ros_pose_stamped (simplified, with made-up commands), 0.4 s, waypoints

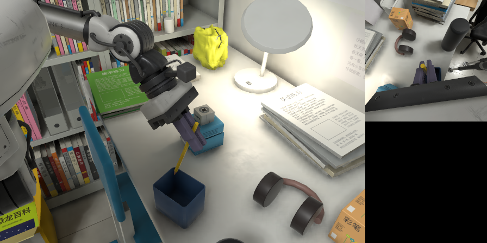R 458 -262 230, -16 -59 -79, -98 20 5, 6. Camera 53 -363 614, 75 24 -62, 29 -96 -2
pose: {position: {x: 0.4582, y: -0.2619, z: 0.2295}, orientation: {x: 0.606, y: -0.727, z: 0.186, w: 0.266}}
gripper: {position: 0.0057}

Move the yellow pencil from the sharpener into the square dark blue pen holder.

pose: {position: {x: 0.4538, y: -0.2635, z: 0.1882}, orientation: {x: 0.603, y: -0.728, z: 0.188, w: 0.268}}
gripper: {position: 0.0002}
